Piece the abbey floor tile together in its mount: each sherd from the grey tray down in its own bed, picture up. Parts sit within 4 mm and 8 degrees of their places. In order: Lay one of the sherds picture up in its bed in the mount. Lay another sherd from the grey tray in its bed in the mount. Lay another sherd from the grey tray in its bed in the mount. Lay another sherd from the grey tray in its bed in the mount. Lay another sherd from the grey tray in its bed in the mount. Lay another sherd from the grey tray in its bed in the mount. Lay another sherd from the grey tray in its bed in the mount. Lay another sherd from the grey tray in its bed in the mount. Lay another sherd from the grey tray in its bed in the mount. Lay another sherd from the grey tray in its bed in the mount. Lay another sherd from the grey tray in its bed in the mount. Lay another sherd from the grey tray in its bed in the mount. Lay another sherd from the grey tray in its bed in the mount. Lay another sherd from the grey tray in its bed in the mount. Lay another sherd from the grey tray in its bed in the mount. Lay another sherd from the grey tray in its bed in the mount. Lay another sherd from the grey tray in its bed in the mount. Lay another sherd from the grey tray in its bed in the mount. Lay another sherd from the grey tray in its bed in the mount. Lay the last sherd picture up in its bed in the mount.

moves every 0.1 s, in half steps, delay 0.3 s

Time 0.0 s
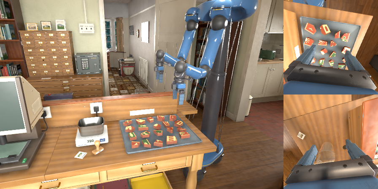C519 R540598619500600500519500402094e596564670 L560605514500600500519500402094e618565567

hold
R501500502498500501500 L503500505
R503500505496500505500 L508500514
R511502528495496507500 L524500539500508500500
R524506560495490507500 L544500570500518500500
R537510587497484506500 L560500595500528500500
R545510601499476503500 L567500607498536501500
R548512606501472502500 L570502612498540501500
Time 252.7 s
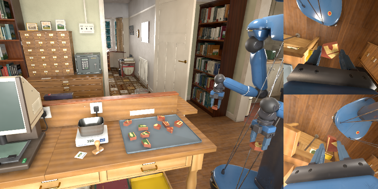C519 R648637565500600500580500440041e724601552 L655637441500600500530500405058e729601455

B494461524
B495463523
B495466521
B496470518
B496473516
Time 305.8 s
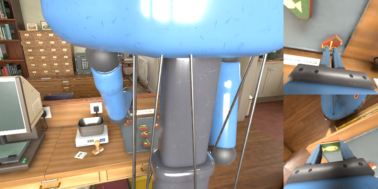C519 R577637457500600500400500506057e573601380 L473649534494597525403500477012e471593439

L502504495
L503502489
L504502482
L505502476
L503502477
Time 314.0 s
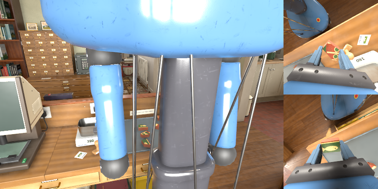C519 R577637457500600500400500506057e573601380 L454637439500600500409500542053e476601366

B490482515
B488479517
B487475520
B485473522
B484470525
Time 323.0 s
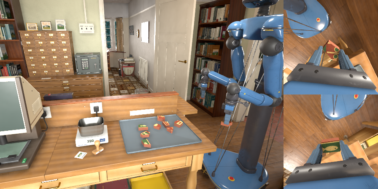C519 R643637628500600500479500402057e719601613 L643637503500600500446500416053e719601515

B503458510
B503455510
B503452511
B504450512
B504447512
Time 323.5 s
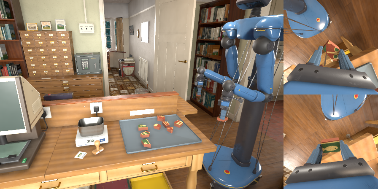C519 R639637648500600500483500401057e715601639 L644637523500600500449500414053e719601541

B504446512
B504443513
B505441514
B505440514
B505439514
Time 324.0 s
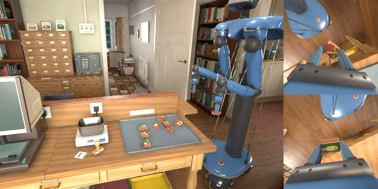C519 R634637670500600500487500401057e710601662 L643637546500600500452500412053e718601564

B505438515
B505437515
B505437515
B504436515
B504437515
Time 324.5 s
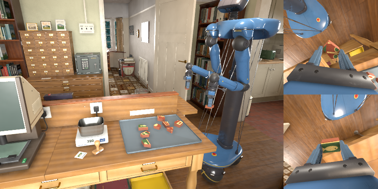C519 R625637699500600500493500400057e701601695 L641637576500600500457500410053e715601598

B505437514
B505438514
B505438514
B505439514
B505441514
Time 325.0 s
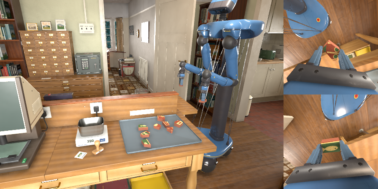C519 R614637729500600500498500400057e691601729 L638637607500600500462500407053e710601633

B504443514
B504445513
B504447512
B504449512
B503451511
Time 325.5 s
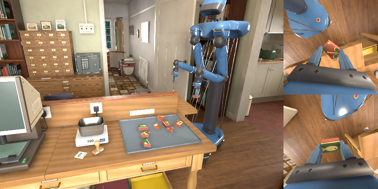C519 R602638757500600500504500400057e679601761 L632637636500600500468500405053e703601666

B503454511
B503457510
B503460509
B502463508
B502467508
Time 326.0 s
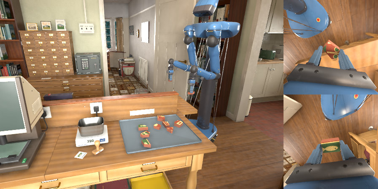C519 R590638782500600500509500400057e666601791 L626637662500600500472500404053e695601698

B502471507
B502475506
B502478505
B501482504
B501486503
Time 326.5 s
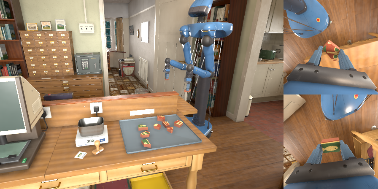C519 R583638796500600500511500401057e659601805 L622637677500600500475500403053e690601712

B501490503
B500494502
B500497501
B503496502
B507490507
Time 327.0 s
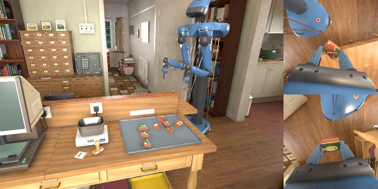C519 R579638803500600500513500401057e655601813 L620637685500600500476500403053e687601721

B511483512
B516476516
B521470520
B525465525
B528461529
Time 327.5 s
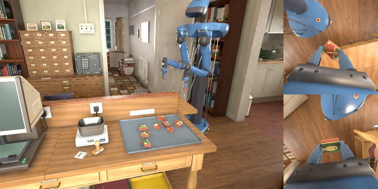C519 R575637804500600500515500401057e650601817 L618637687499600500478500402053e685601725

B531457532
B534453535
B536449537
B538447538
B540445540
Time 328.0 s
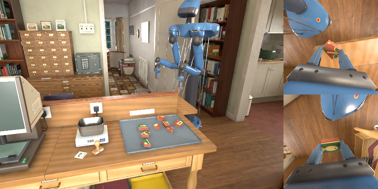C519 R548637809500600500526500403057e618601831 L604637698500600500490500401053e664601745

B541444542
B541443542
B541444541
B541445540
B539446539
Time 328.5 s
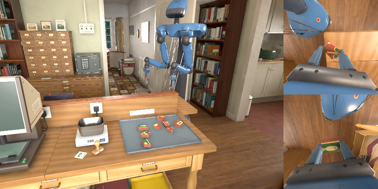C519 R511637811500600500540500409057e576601844 L583637710500600500505500400053e635601765

B537449537
B534452535
B531456532
B528460529
B525466526
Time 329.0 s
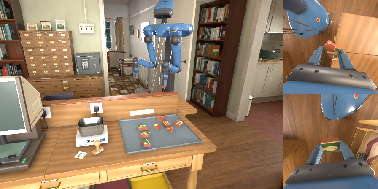C519 R475638807500600500554500416057e536601849 L561637718500600500520500402053e605601780

B521471522
B516476517
B512482512
B507489508
B503495504
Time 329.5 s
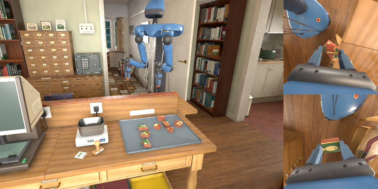C519 R453638802500600500561500421057e513601850 L548637721500600500529500404053e588601786

B503497503
B507494505
B514489510
B520483514
B525478518
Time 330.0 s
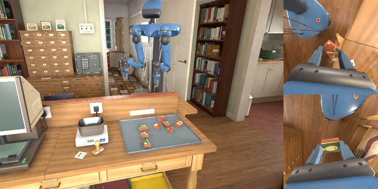C519 R447637800500600500564500423057e504601849 L544637722500600500532500405053e581601788

B530474522
B534472525
B537469527
B540467530
B543465532
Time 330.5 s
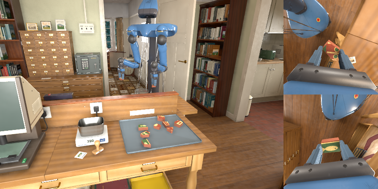C519 R433637792500600500568500427057e489601844 L535637719500600500537500407053e569601788

B544464532
B545463532
B545463533
B544464533
B542466531
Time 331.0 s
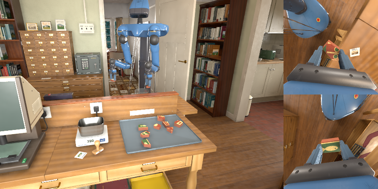C519 R408637773500600500576500435057e457601832 L517637713500600500548500412053e543601785

B539468529
B536470527
B532473524
B528476521
B523480517
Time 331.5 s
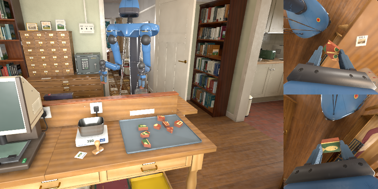C519 R384638750500600500583500445057e426601814 L499637703500600500558500418053e517601778

B517485513
B512490509
B506495505
hold
hold
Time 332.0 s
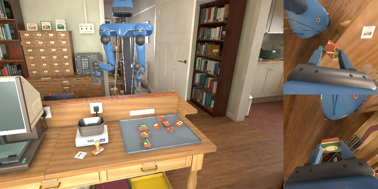C519 R370638734500600500587500451057e406601801 L489637696500600500564500423053e500601772

hold
hold
hold
R504500491498500501500
R512500480497498502500
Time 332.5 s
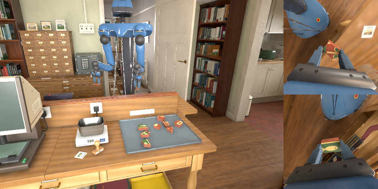C519 R370637733500600500588500452057e406601801 L489637696500600500564500424053e500601772

R527500455497494502500
R545500429496488500500
R555500410497478499500
R559500401497472499500
R562500399497468499500
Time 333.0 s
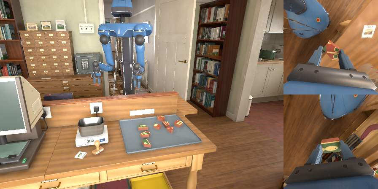C519 R374638726499600498589500455057e399603797 L489637696500600500564500424053e499601772

R563500400497468499500
R563500400499468498500
R562500399499468498500
R562500399502468499500
R562500401504468500500
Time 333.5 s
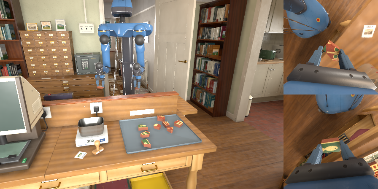C519 R390638699499600496598500480057e392606774 L488637696500600500564500424053e499601772

R562500401504468500500
R561500400503470501500
R560502402502472499500
R556506407500474500500
R547514421499482498500
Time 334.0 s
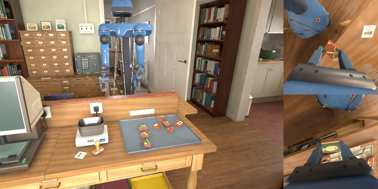C519 R406639674500600499600500507057e395602751 L488637696500600500564500424053e499601772

R538520437499492498500
R522520462
R507514484
R500508496
R497504499
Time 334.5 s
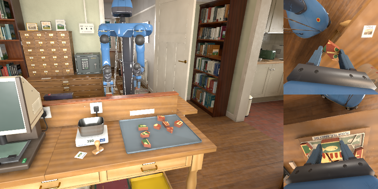C519 R421643650500600501597500526057e403591727 L489637696500600500564500424053e499601772

hold
hold
hold
hold
hold
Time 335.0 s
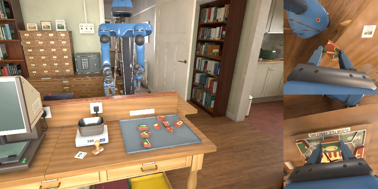C519 R421644649500600500597500526057e403591727 L488637696500600500564500424053e499601772

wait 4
R503498501
hold
R501498502
hold
hold
R501508502
R502516503
R502522503500498500500
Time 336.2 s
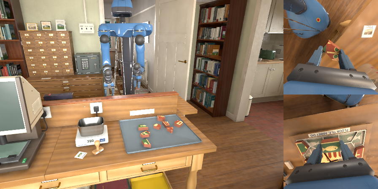C519 R421644649500600500597500526057e403591727 L489637696500600500564500424053e499601772

R500522500
R500520500
R500516500
R500512500
R500506500
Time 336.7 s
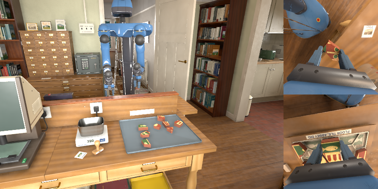C519 R421649650500600500596500527057e403591728 L489637696500600500564500424053e499601772

R500504500
hold
R500502500500500500500
hold
R500504500500500500510
